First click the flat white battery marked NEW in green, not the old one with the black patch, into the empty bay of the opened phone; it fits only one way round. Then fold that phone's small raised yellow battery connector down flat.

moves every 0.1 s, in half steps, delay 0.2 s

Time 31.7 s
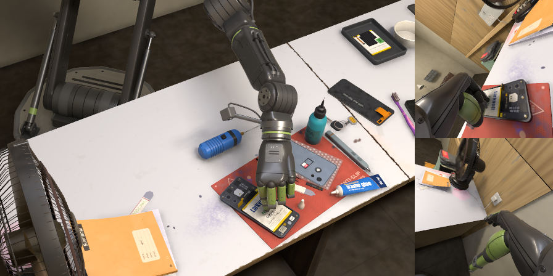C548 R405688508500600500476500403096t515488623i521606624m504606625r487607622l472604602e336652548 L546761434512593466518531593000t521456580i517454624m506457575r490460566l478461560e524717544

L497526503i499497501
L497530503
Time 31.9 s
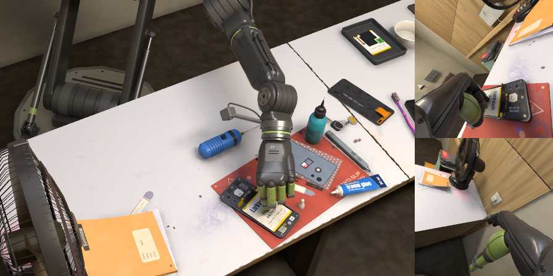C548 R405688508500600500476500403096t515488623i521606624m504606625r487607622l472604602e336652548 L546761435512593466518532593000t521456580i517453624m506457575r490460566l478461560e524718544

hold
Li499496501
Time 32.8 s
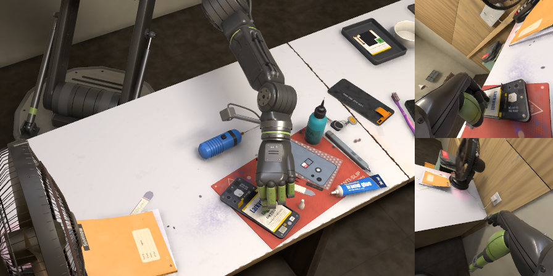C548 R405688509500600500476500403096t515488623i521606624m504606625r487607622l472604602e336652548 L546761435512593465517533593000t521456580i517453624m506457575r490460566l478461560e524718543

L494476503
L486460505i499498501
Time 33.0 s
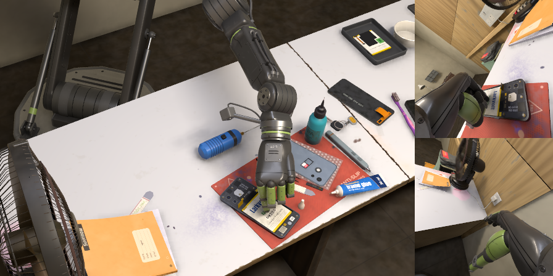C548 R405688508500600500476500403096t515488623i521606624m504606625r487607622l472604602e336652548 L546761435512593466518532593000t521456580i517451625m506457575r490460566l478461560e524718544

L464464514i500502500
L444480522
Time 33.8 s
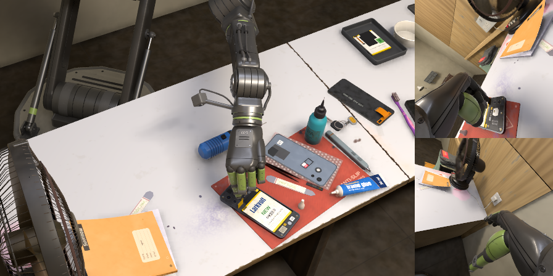C548 R405688508500600500476500403096t515488623i521606624m504606625r487607622l472604602e336652548 L531756440512594467518531593000t521456580i517453624m506457574r490460566l478461560e528722552

hold
hold
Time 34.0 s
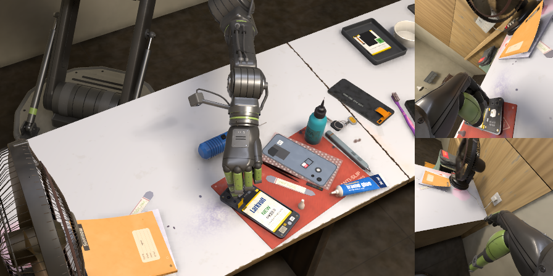C548 R405688508500600500476500403096t515488623i521606624m504606625r487607622l472604602e336652548 L530756440512594467518531593000t521456580i517453624m506457575r490460566l478461560e527723553

Li500502500
hold
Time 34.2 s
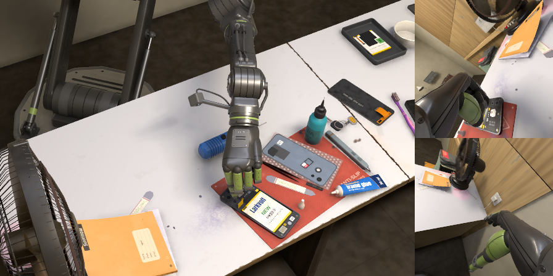C548 R405688508500600500476500403096t515488623i521606624m504606625r487607622l472604602e336652548 L530757440512594467518531593000t521456580i517452624m506457575r490460566l478461560e527723553

Li500501500
Li500499501
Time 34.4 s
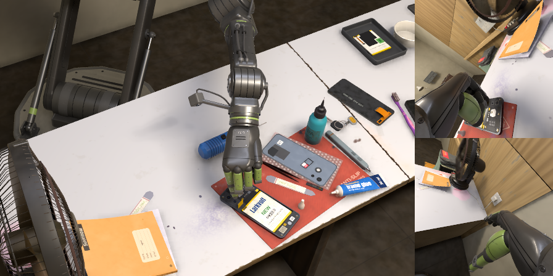C548 R405688508500600500476500403096t515488623i521606624m504606625r487607622l472604602e336652548 L530757440512594467518531593000t521456580i517453624m506457574r490460566l478461560e527723553

hold
hold
L516496496
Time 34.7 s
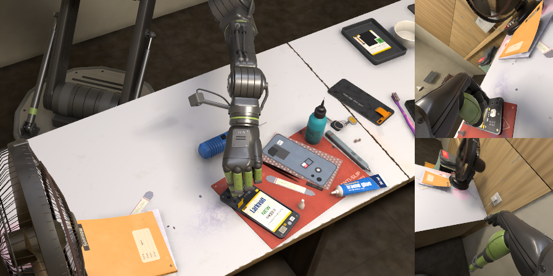C548 R405688508500600500476500403096t515488623i521606624m504606625r487607622l472604602e336652548 L530757440512594467518531593000t521456580i517453624m506457575r490460566l478461560e527723553

L537496490
L550496487
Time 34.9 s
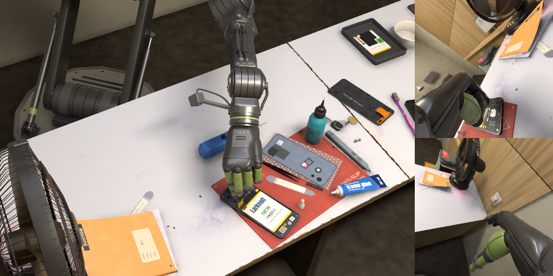C548 R405688508500600500476500403096t515488623i521606624m504606625r487607622l472604602e336652548 L530757440512594467518531593000t521456580i518454624m506457575r490460566l478461560e527723553

L554498485
L553500487500500500500
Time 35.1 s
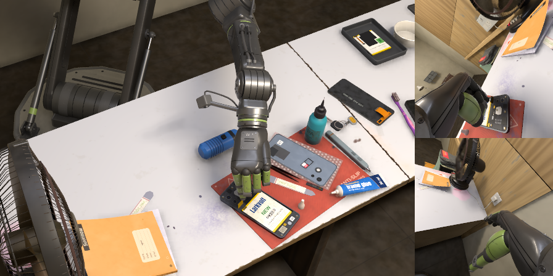C548 R405688508500600500476500403096t515488623i521606624m504606625r487607622l472604602e336652548 L535756438512594467518531593000t521456580i518454624m506457575r490460566l478461560e528721551

L544504489
L523512495500500500500
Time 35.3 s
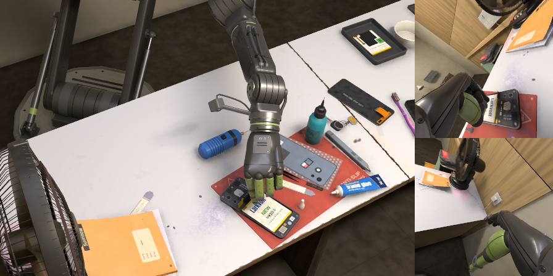C548 R405688508500600500476500403096t515488623i521606624m504606625r487607622l472604602e336652548 L541757436512594467518531594000t521456580i518454624m506457575r490460566l478461560e527719548

L506516500
L499514501
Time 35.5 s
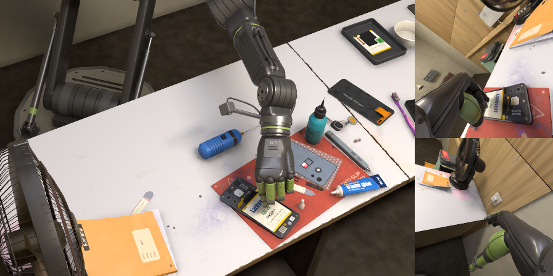C548 R405688508500600500476500403096t515488623i521606624m504606625r487607622l472604602e336652548 L546758435511594467518530594000t521456580i518454624m506457575r490460566l478461560e526717545

L500508503
L498502504
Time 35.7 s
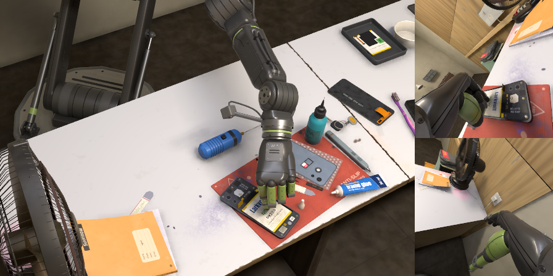C548 R405688508500600500476500403096t515488623i521606624m504606625r487607622l472604602e336652548 L546760434511594467518530594000t521456580i518454624m506457575r490460566l478461560e525717544

hold
Li499498501
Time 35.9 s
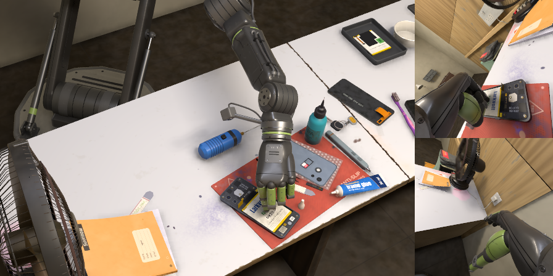C548 R405688508500600500476500403096t515488623i521606624m504606625r487607622l472604602e336652548 L546761434511594467518531594000t521456580i518454624m506457575r490460566l478461560e525717544

L499500501
hold
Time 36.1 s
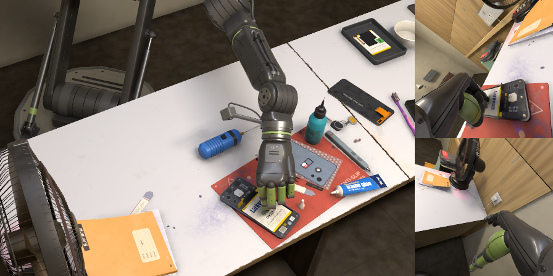C548 R405688508500600500476500403096t515488623i521606624m504606625r487607622l472604602e336652548 L546761435511594467518531594000t521456580i518453624m506457575r490460566l478461560e525717544

hold
L497500500i500499500
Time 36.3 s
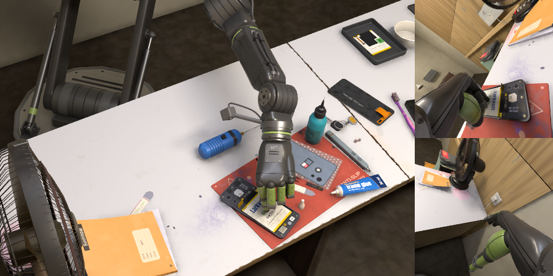C548 R405688508500600500476500403096t515488623i521606624m504606625r487607622l472604602e336652548 L546761434511594467518531594000t521456580i517453624m506457575r490460566l478461560e525717544

hold
L496502501i499500500
L496502501i499498501
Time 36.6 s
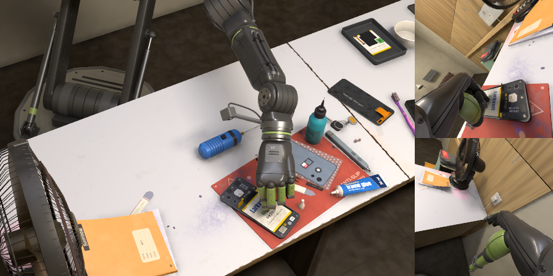C548 R405688508500600500476500403096t515488623i521606624m504606625r487607622l472604602e336652548 L546761434511594467518531594000t521456580i517453624m506457575r490460566l478461560e524717543

hold
hold
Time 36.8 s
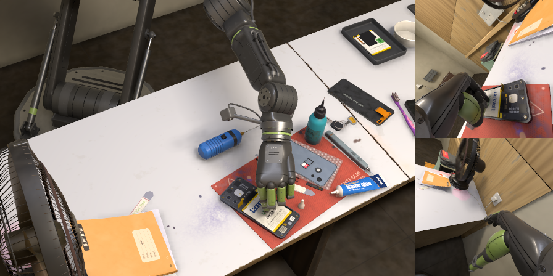C548 R405688508500600500476500403096t515488623i521606624m504606625r487607622l472604602e336652548 L546761434512594467518531594000t521456580i517454624m506457574r490460566l478461560e524717543

Li499496501
hold
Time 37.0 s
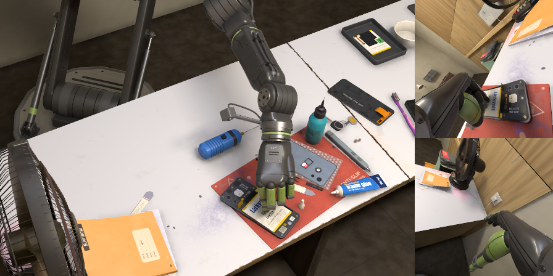C548 R405688508500600500476500403096t515488623i521606624m504606625r487607622l472604602e336652548 L546761434512594467518531594000t521456580i517454624m506457575r490460566l478461560e524717543

Li499496501
hold
L497496503
L494482503i499495502
L490466504i499494502
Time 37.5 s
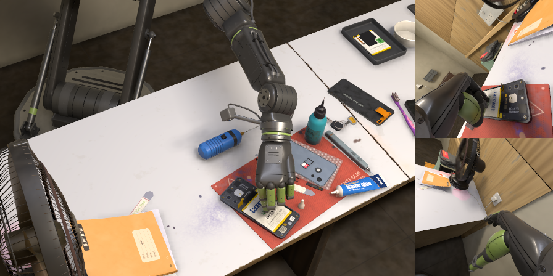C548 R405688508500600500476500403096t515488623i521606624m504606625r487607622l472604602e336652548 L546761434512594467518531594000t521456580i517454624m506457575r490460566l478461560e524717543

L470466511i500499500
L447478522i500502499
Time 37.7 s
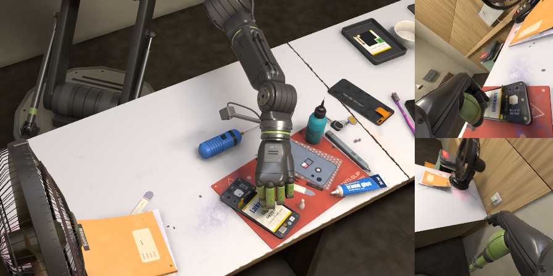C548 R405688508500600500476500403096t515488623i521606624m504606625r487607622l472604602e336652548 L545759434511594467518530594000t521456580i517451625m506457575r490460566l478461560e525717543

L438492524
L443498520i500502499
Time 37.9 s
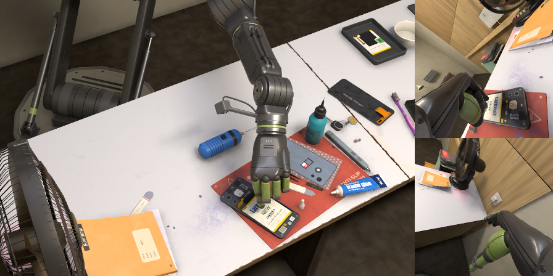C548 R405688508500600500476500403096t515488623i521606624m504606625r487607622l472604602e336652548 L541756435511594467518530594000t521456580i517450625m506457575r490460566l478461560e526717546

L454502515i500503499
L471502510
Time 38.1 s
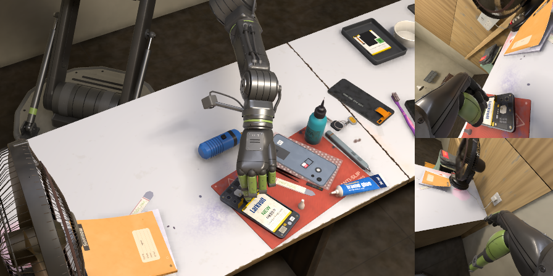C548 R405688508500600500476500403096t515488623i521606624m504606625r487607622l472604602e336652548 L535756438512594467518530594000t521456580i517452624m506457575r490460566l478461560e528719550

L486500508
hold
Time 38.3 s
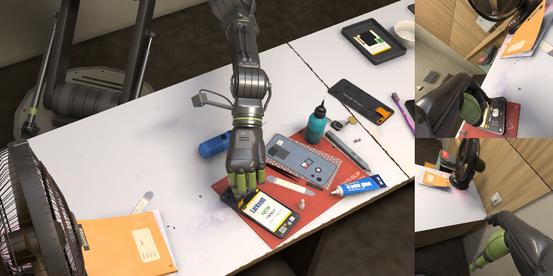C548 R405688508500600500476500403096t515488623i521606624m504606625r487607622l472604602e336652548 L530756439511594467518531594000t521456580i517453624m506457574r490460566l478461560e528721552

L499496501
Li500499500
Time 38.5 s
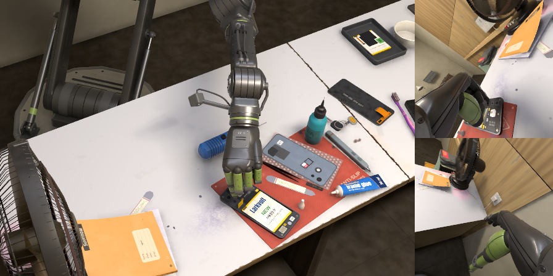C548 R405688508500600500476500403096t515488623i521606624m504606625r487607622l472604602e336652548 L529757440511594467518530594000t521456580i518454624m506457574r490460566l478461560e528722553

hold
Li500500501
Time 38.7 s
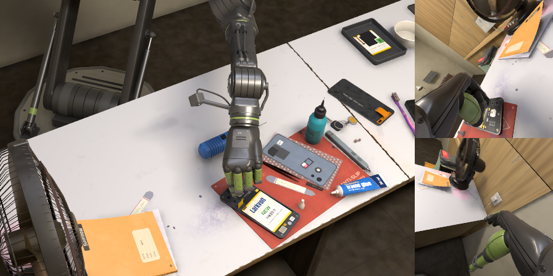C548 R405688508500600500476500403096t515488623i521606624m504606625r487607622l472604602e336652548 L530757440511594467518530594000t521456580i518454624m506457574r490460566l478461560e528722553

hold
Li500501500
hold
Li500499501
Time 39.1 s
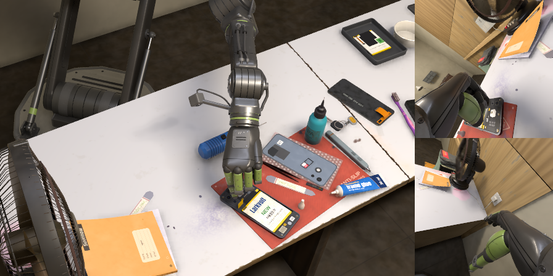C548 R405688508500600500476500403096t515488623i521606624m504606625r487607622l472604602e336652548 L530757440511594467518530594000t521456580i518454624m506457574r490460566l478461560e528722553

Li500498501
L501508501
L503518500
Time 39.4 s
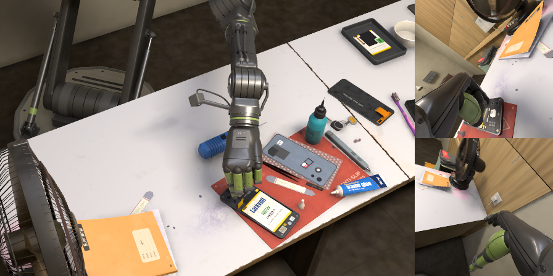C548 R405688508500600500476500403096t515488623i521606624m504606625r487607622l472604602e336652548 L530757440511594467518530594000t521456580i517453624m506457574r490460566l478461560e528722553

L506514497
L512504492499500499500
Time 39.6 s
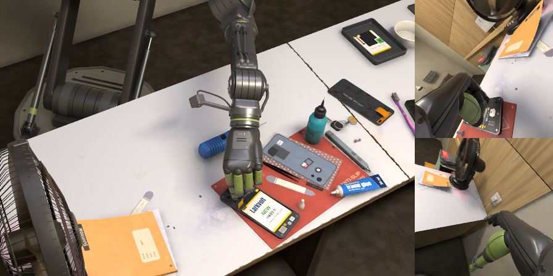C548 R405688508500600500476500403096t515488623i521606624m504606625r487607622l472604602e336652548 L530758439511594467518530594000t521456580i518452625m506457575r490460566l478461560e528722552

L513498491
L513498493
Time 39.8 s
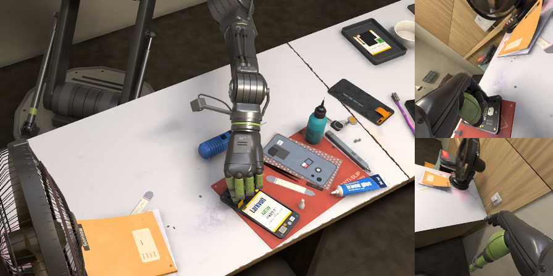C548 R405688508500600500476500403096t515488623i521606624m504606625r487607622l472604602e336652548 L531760439511594467518531594000t521456580i518452625m506457575r490460566l478461560e527723552

L512498495
L509500495
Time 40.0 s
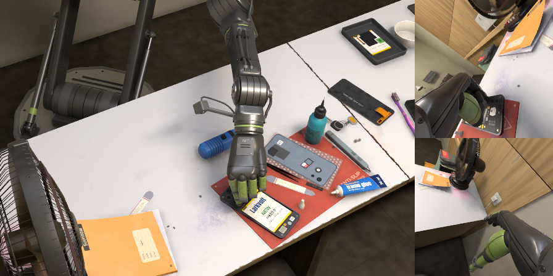C548 R405688508500600500476500403096t515488623i521606624m504606625r487607622l472604602e336652548 L532760437512594467518531593000t521456580i518452625m506457575r490460566l478461560e526722551

L504500496
L503504500
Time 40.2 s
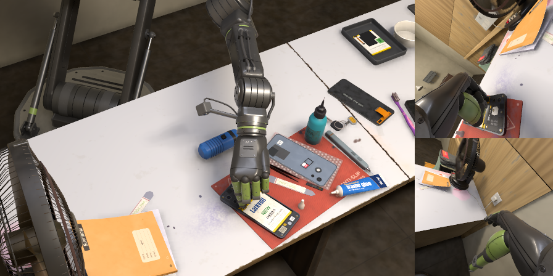C548 R405688508500600500476500403096t515488623i521606624m504606625r487607622l472604602e336652548 L534760437512594467518531593000t521456580i518452625m506457575r490460566l478461560e526721550

L501508501i499499500
L501512501
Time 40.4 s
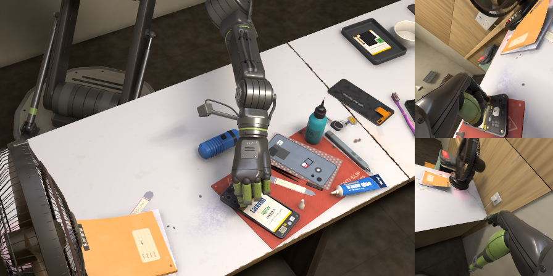C548 R405688508500600500476500403096t515488623i521606624m504606625r487607622l472604602e336652548 L534760436512594467518531593000t521456580i518453624m506457575r490460566l478461560e526721549

L501514501
L500516503
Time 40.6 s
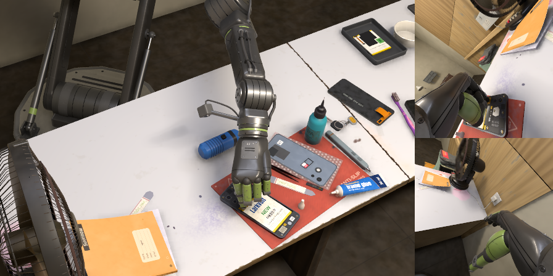C548 R405688508500600500476500403096t515488623i521606624m504606625r487607622l472604602e336652548 L534761436511593466518531593000t521456580i517454624m506457574r490460566l478461560e525721548

Li499497501
hold
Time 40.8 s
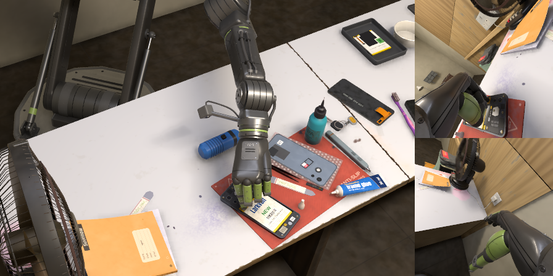C548 R405688508500600500476500403096t515488623i521606624m504606625r487607622l472604602e336652548 L535761435512593466518532593000t521456580i517454624m506457575r490460566l478461560e525721548

Li499497501
hold
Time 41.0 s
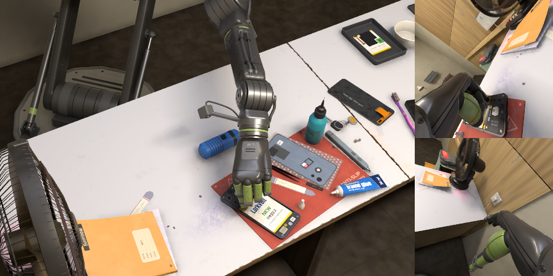C548 R405688508500600500476500403096t515488623i521606624m504606625r487607622l472604602e336652548 L535761436512593466518532593000t521456580i517453624m506457575r490460566l478461560e525721548

L498514504
L498500504
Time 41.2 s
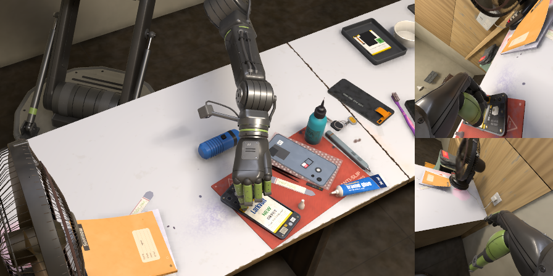C548 R405688508500600500476500403096t515488623i521606624m504606625r487607622l472604602e336652548 L535761436512593466518532593000t521456580i517452625m506457575r490460566l478461560e525721548

L498480504
L495454507
